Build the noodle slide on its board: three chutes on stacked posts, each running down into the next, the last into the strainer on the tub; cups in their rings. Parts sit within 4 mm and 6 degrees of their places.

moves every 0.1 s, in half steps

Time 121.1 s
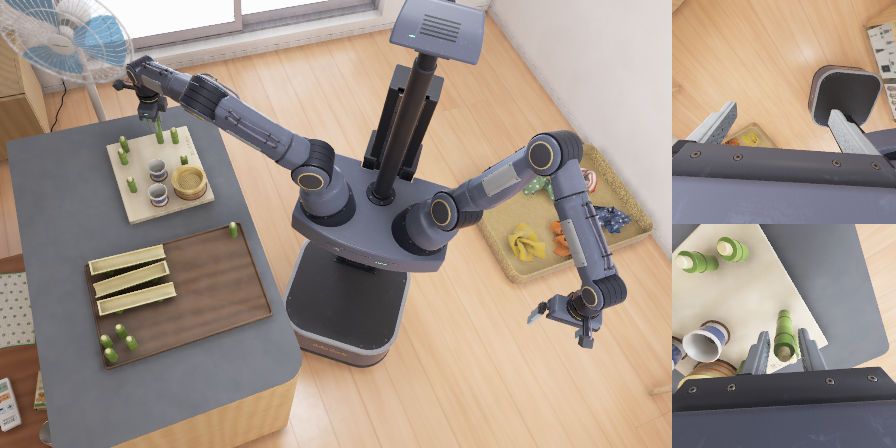C560 R400855529500600500508500600040e449763478 L669814358500600500404500529110e645730427

hold
R502496502
R502480502
R502456500
R502428494
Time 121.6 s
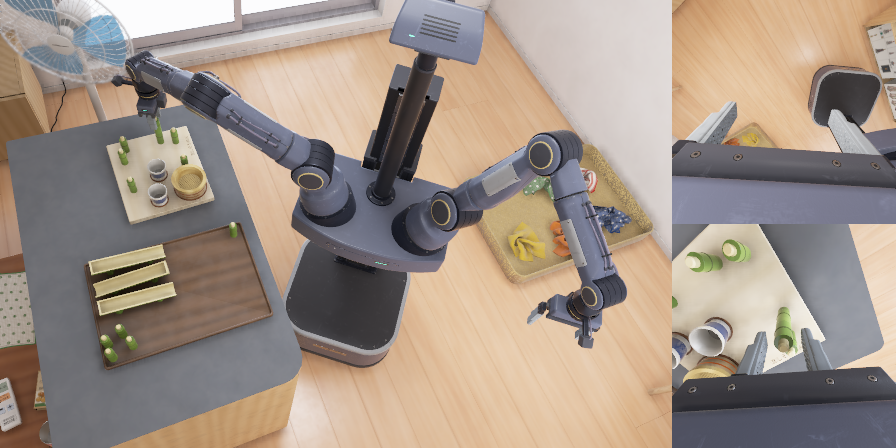C560 R400849529500600500508500600040e451761478 L669814358500600500404500529110e645730427

R503408484
R504420456
R505448422500502500500
R504480396500502502500
R504502390
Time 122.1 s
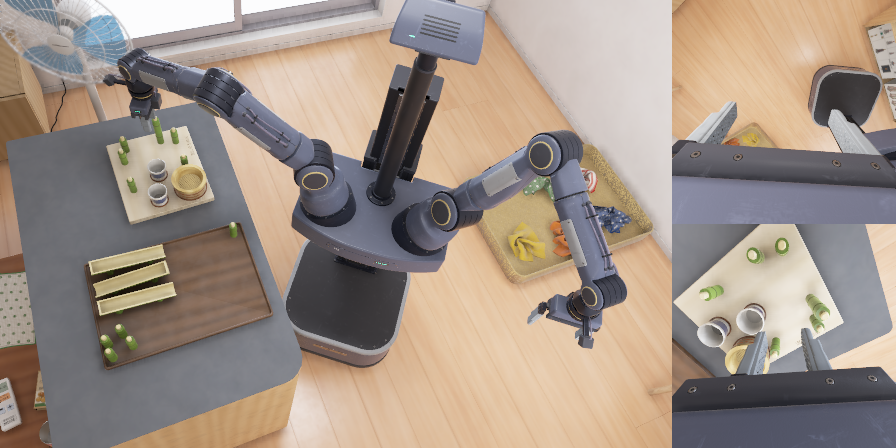C560 R401836511499600500509500600040e460749470 L669814358500600500404500529110e645730427

R506512390
R506514390500502502500
R504514390
R504514388500502502500
R506514388
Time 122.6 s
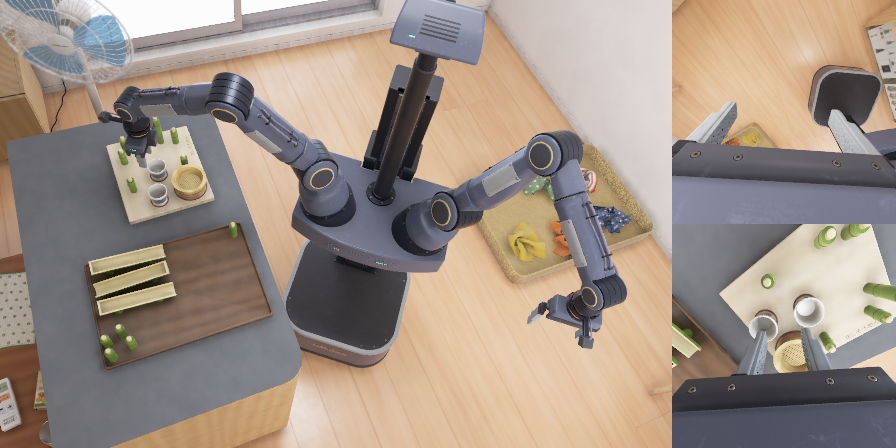C560 R402840482497600501511499599040e468742461 L669814358500600500404500529110e645730427

R506514388498502502500
R506514390
R504514388500500502500e509500458
R504514390500500502500e508504454
R506514390500502502500
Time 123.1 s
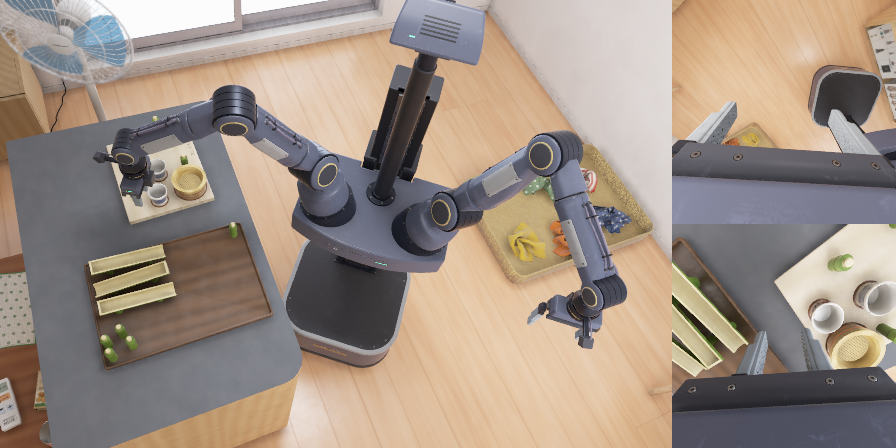C560 R403844452496600501512500599040e471742451 L669814358500600500404500529110e645730427

R506514390500502502500
R504514392
R504514390498500502500
R504514388498502504500
R506514390
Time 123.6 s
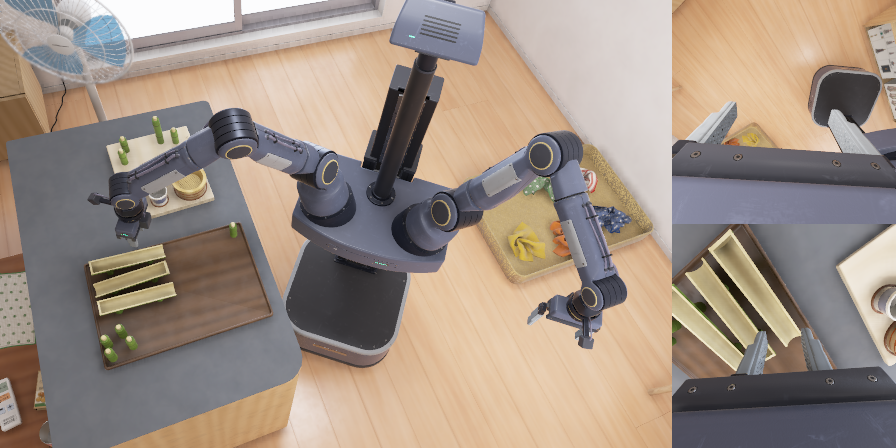C560 R404848422493600501513500599040e471746439 L669814357500600500404500529110e645730427

R506514388500502502500
R506514392
R504514388500500502500
R504514390
R504512392500502504500
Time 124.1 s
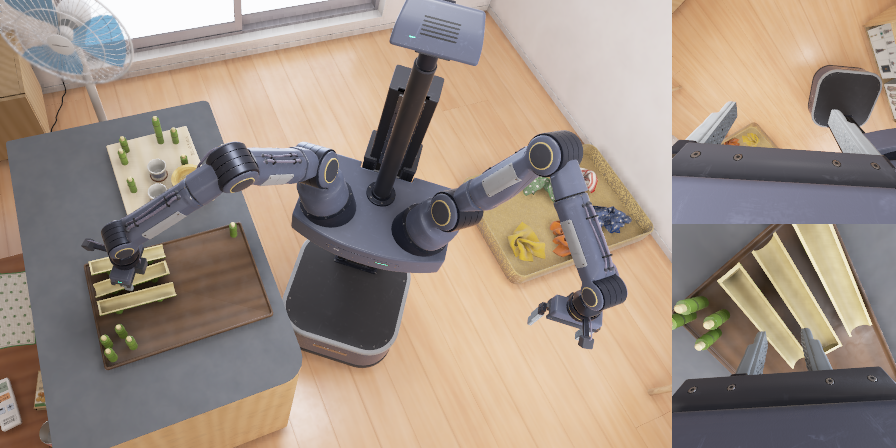C560 R405851396492600502514499599040e472755423 L669814357500600500404500529110e645730427

R506514388
R506514388
R504514392498502502500
R504512400
R503516420
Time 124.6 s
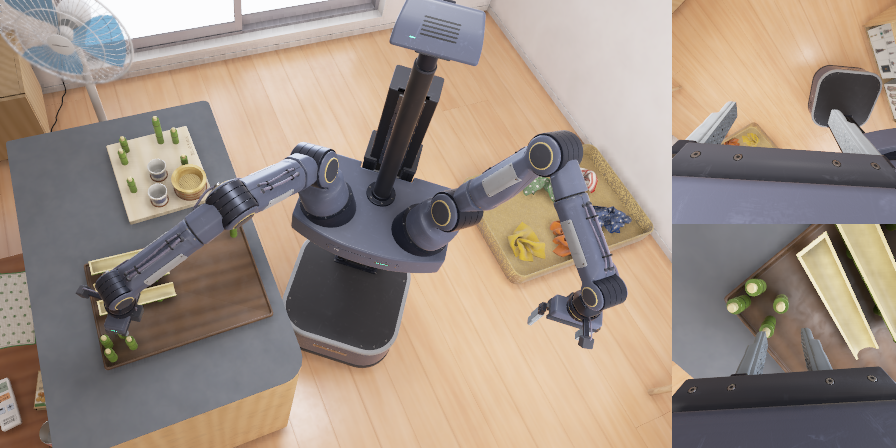C560 R406855364490600502516500599040e472770409 L669814357500600500404500529110e645730427

R502522450500500502500
R501518478
R502508492
R500500500
hold
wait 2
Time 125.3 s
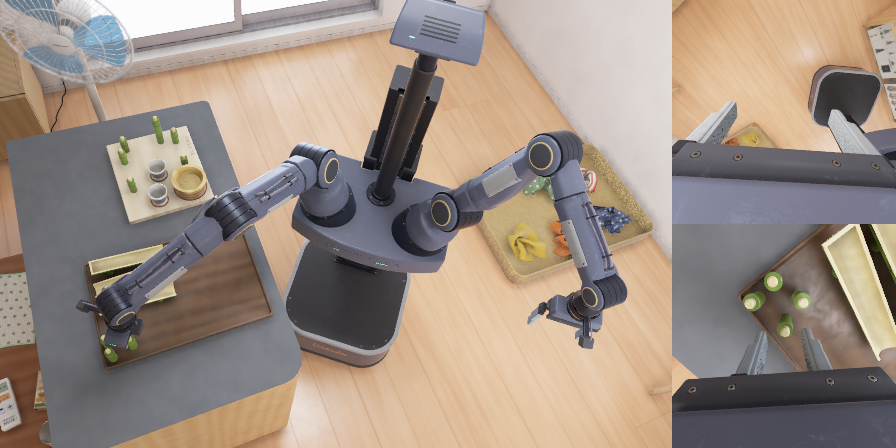C560 R406859360490599502516500599040e471778405 L669814357500600500404500529110e645730427

R500498504
hold
R500498504
hold
hold
R500516502
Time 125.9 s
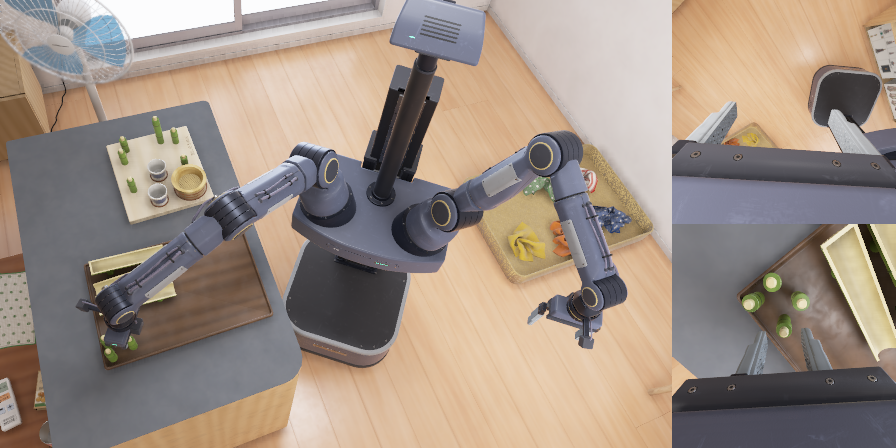C560 R406859360490599502516500599040e471777406 L669814357500600500404500529110e645730427

R498534502
R500548504
R500546502
R502540502
R500532502500500500460
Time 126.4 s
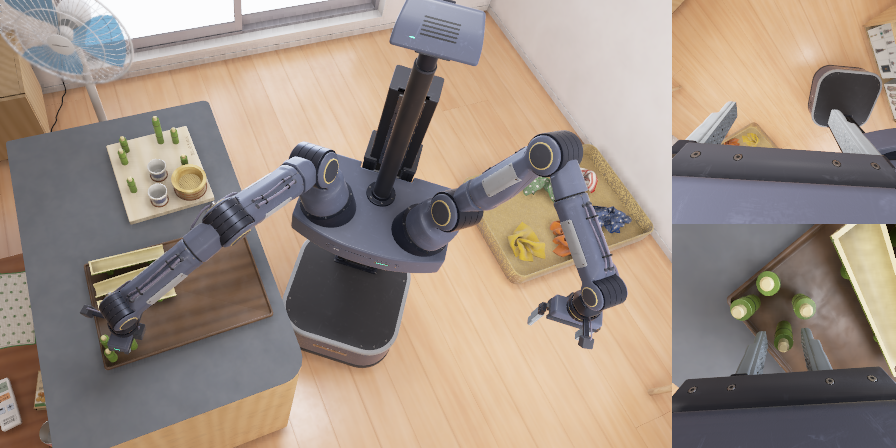C560 R406869360490599502516500599040e469783404 L669814357500600500404500529110e645730427

R500520502
R500510502
hold
hold
hold
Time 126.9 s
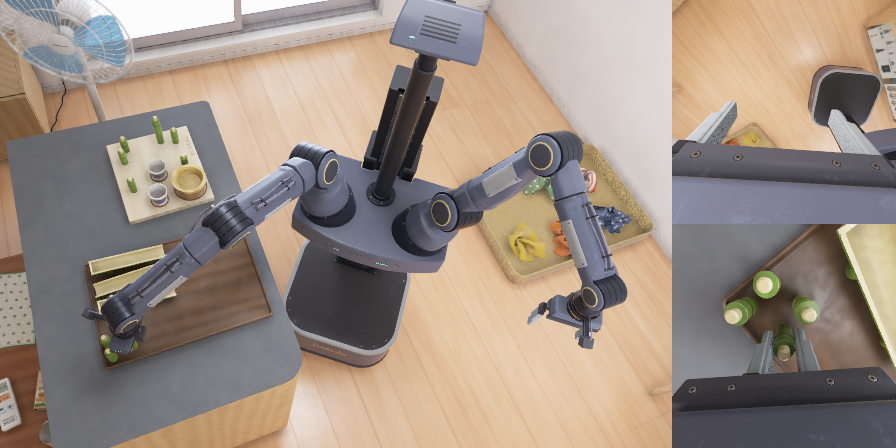C560 R405873360490599502516500599021e469785404 L669814357500600500404500529110e645730427

hold
hold
hold
R502472502
R500442506
R497412516e514450512
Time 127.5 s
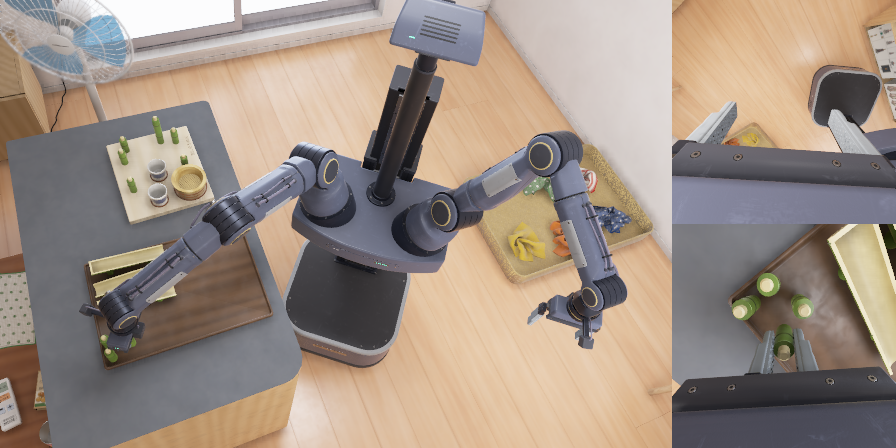C560 R405867360490599502516500599021e469781405 L669814357500600500404500529110e645730427

R497400530e515438521
R492402552e513430532
R487414574
R483438593500502500500
R480462603
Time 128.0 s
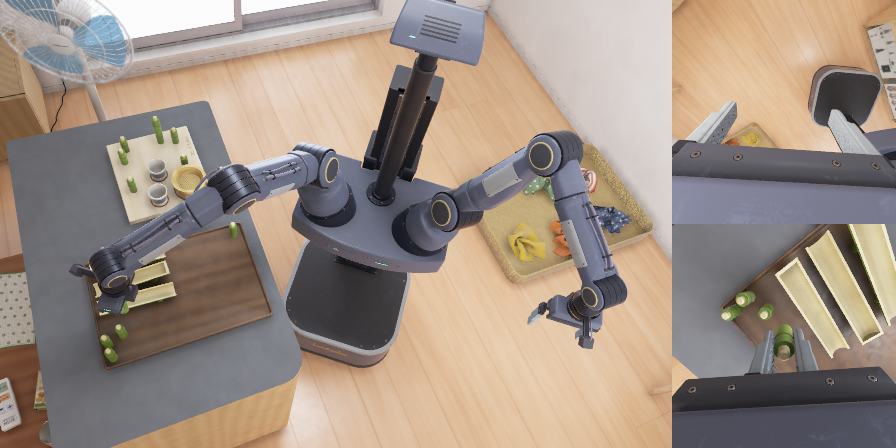C560 R402844378489599502517500599021e472763414 L669815358500600500404500529110e645730427

R478480611
R478492617
R478500615
R478502617500502500500
R478502615
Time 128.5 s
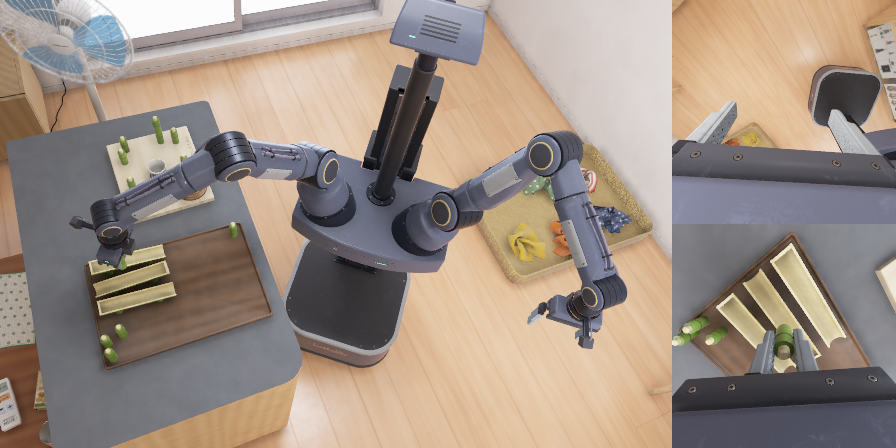C560 R396843408490599501517500598021e470752428 L669814358500600500404500529110e645730427

R478502615
R478500613
R478500615
R478502615500502500500
R480504615
